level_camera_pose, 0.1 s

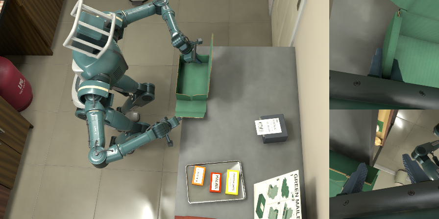R -167 1740 783, 23 81 55, -86 43 -28, 70. L -17 1749 1158, 48 87 -5, -10 0 -100, 9. Base. Camera 2591, -11 89 44, 99 12 0
R458935446523581555414543472070 L496937539548587495490500400009 B500500500

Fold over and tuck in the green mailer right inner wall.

R462930448519582553423546456070 L496938539550586494488499401005
